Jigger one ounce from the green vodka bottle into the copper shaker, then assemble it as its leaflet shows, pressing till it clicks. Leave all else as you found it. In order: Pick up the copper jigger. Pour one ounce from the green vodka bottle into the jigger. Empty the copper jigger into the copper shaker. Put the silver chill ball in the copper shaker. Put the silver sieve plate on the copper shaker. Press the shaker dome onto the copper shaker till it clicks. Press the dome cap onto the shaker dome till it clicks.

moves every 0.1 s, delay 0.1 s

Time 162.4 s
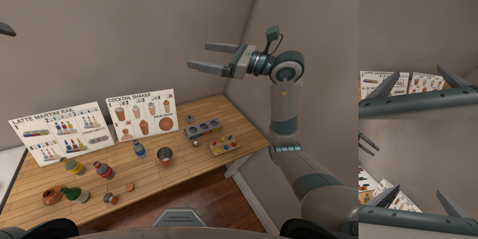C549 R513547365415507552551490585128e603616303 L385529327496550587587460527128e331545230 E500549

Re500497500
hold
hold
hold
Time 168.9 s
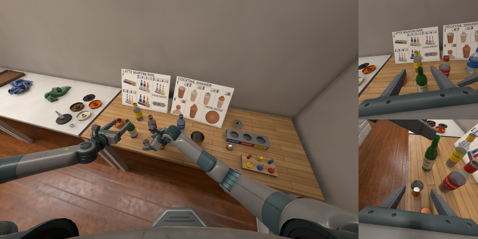C549 R448674348440575528542500591085e557645283 L413648366515537592599498484083e341585259 E500549

L505531497
L503517498
hold
hold
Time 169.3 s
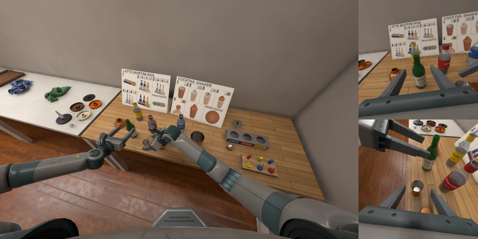C549 R448674348440575528542500591085e557645283 L415660365516537591599500483083e345593260 E500549

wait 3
R501498499 L501498499
R502498499 L502497499
hold
hold
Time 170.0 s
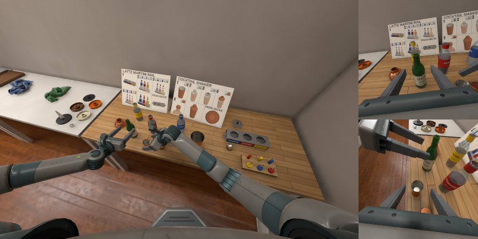C549 R449674348440575528542500591085e557645283 L415660366516538591599500483083e345593260 E500549

hold
L502506508
R500500499500500500477 L503514517
R495510499 L505522526
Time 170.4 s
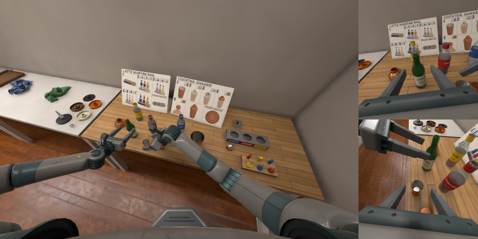C549 R449674349440575528542500591085e557645283 L415661367516538591599500483083e345593261 E500549

R490521500500500500468 L505525530e518519521
R487527501 L505524528e518518521
R487526502 L504520524
R489522503 L504516518
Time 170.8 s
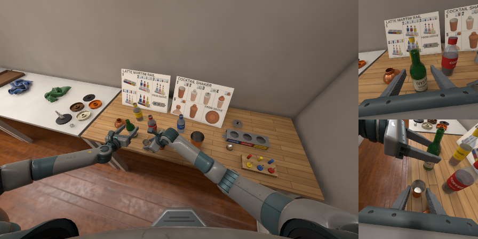C549 R444682349440575527542500591052e553645281 L417671378516537591599500483083e352601268 E500549

R492518502 L503512513
R496510501 L503507507
R499504500
hold
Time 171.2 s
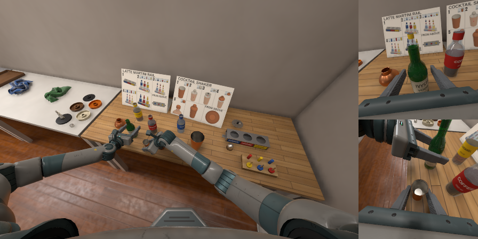C549 R442687350440575527542500591052e551645281 L417674382516538591599500483083e354603270 E500549

R501499499500500500465 L501499499500500500460
L501498500500500500460
L501498500500500500460
L501498500500500500487
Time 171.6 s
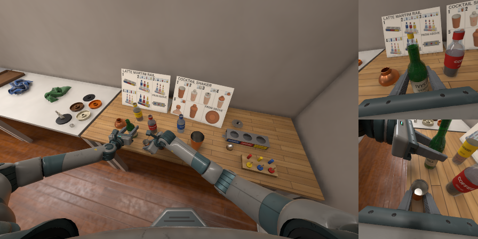C549 R442687350440575527542500591032e551645281 L417674382516538591599500483053e354604271 E500549

R501497499 L501497499
R501489499 L502488498
R504478500500499500500 L504478495500501500500
R514469500500496500500e511495510 L514473483497504499500
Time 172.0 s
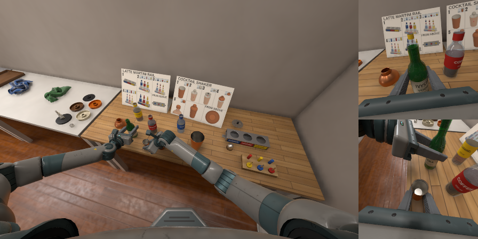C549 R443684350440575527542500591032e552645282 L418672381516538591599500483053e354602270 E500549

R528464500500493500500 L526474469493507498500
R540461500500490500500 L537477457490510497500
R547460501500489500500 L542479451489511497500
R550460502500488500500 L545480448489512496500
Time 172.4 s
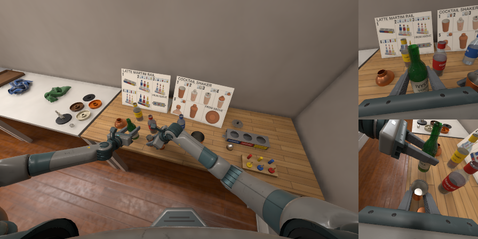C549 R452673350439575523535500594032e559643285 L426665371524545586597496476053e350596269 E500549

R551460501500487500500 L545481446488513496500
R552459501500487500500 L545481445488513496500
R552459501499487500500 L545480446487513496500
R552460501499487500500e541475517 L548479448487513496500e499481513
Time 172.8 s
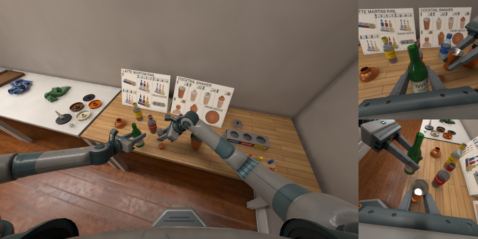C549 R471658351436575513519499598032e579635294 L443658351539556573591486462053e346587269 E500549

R551460501499487500500e538475515 L551478452486514496500
R547463501500488500500 L556477459485514495500
R542468501500489500500 L560476466484515495500
R533474501500492500500 L564475476484516495500
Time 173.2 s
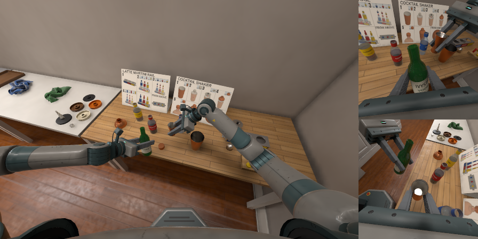C549 R485647352435576505507499600032e588629298 L458652338551563558584475453053e346583274 E500549

R525481500499494500500 L565474483484516495500
R515488499 L566473488484516495500
L565473491484516495500
L561473492485515495500
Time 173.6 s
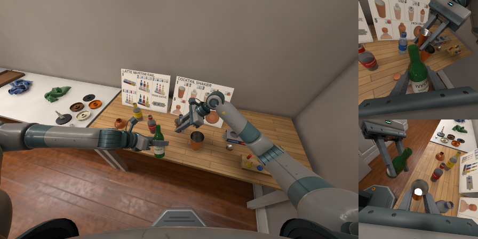C549 R493641352435576500500500600032e595624300 L480644332564569534573460444053e355576292 E500549

L554475494487513496500
L544479495490510497500
L532485496492507498500
L519491497
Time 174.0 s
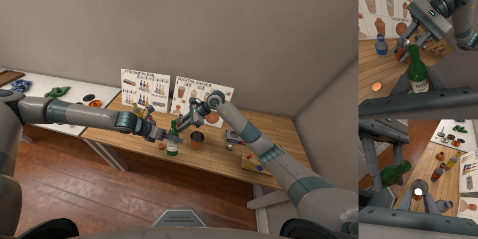C549 R493641352435576500500500600032e595624300 L497636331571569514562449441053e368564310 E500549

L509494498498502499500
hold
hold
hold
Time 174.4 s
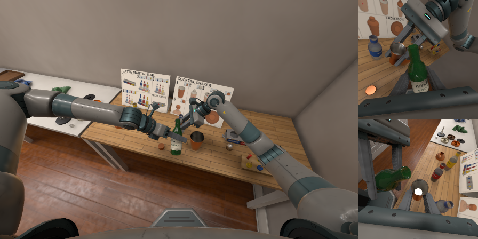C549 R493641352435576500500500600032e595624300 L501635330572569510560446441053e373560314 E500549

L500499499
hold
L500499498497500501500
L500499496493500501500
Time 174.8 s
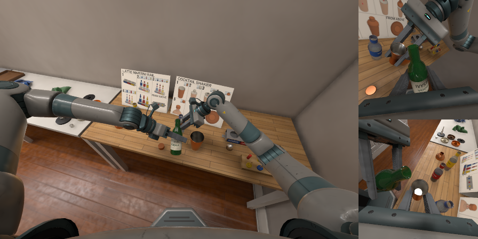C549 R493641352435576500500500600032e595624300 L501635330572569510560446441053e373560314 E500549

L501499495488501501500
L500500496484500502500
Re499500501 L500499497483500502500e515479511
L500497496482500503500
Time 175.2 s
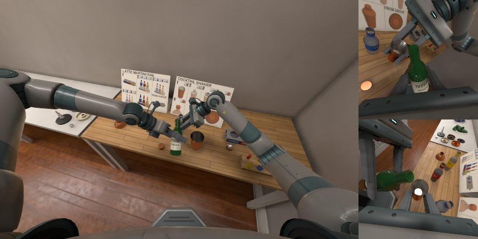C549 R493641352435576500500500600032e595624300 L500635330571571498561438451053e378550318 E500549

L501495494482500502500
L501492493482500501500
L500491493483500501500
R500499499 L500490493484500501500
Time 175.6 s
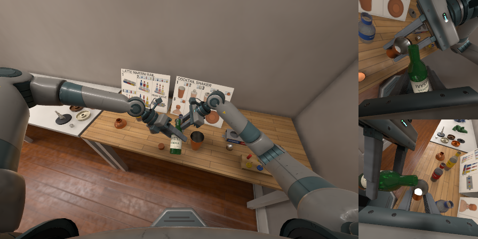C549 R493641352435576500500500600032e595624300 L501634328569570485562431463053e378552318 E500549

L500490493485500501500
L501490493486500501500
L500490494487500501500
L500491494488500501500
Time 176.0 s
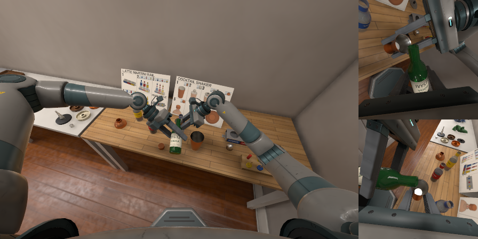C549 R493641352435576500500500600032e595624300 L501631326568567472563426476053e379557318 E500549

L500493496491500501500
hold
L500497498
L500498498499500500500
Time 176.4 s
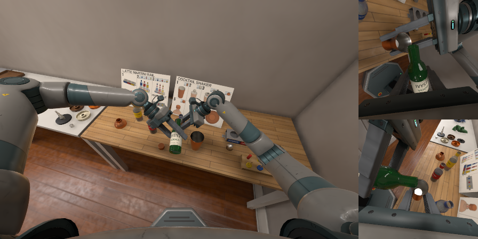C549 R493641352435576500500500600032e595624300 L501629326568565466563425483053e379560318 E500549

Le501498501
hold
hold
hold
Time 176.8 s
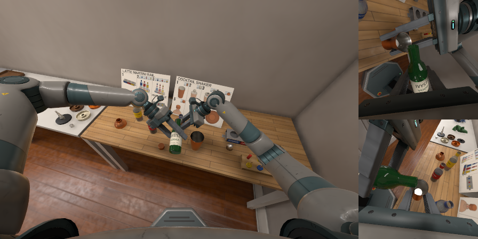C549 R493641352435576500500500600032e595624300 L500629325568565465563424483053e380559319 E500549

hold
hold
hold
hold
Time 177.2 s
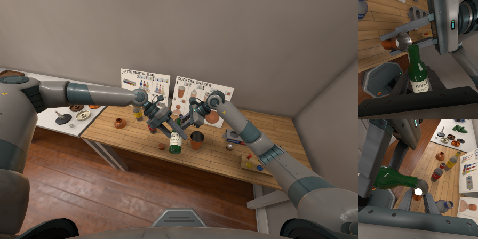C549 R493641352435576500500500600032e595624300 L501629325568565465563424483053e380559319 E500549

hold
hold
L500498499499500500500
L500497499
